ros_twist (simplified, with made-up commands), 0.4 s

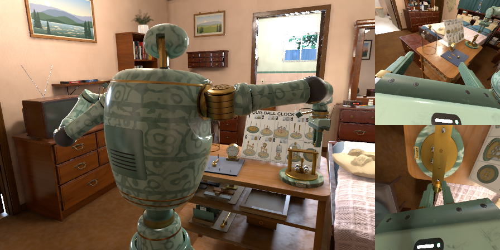R 568 -460 182, 0 0 -100, 86 51 0, 21. L 278 454 331, 77 -59 -26, -63 -77 -11, 110. Base. Camera -656 -623 537, 79 57 -23, 58 -82 -2

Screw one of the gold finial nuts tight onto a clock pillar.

right_twist: {linear: {x: -0.002, y: 0.000, z: -0.009}, angular: {x: 0.00, y: 0.00, z: 0.00}}
right_gripper: {position: 0.000}
left_twist: {linear: {x: 0.000, y: 0.000, z: 0.000}, angular: {x: 0.00, y: 0.00, z: 0.00}}
left_gripper: {position: 0.110}
cmd_vel: {linear: {x: 0.000, y: 0.000}, angular: {z: 0.000}}
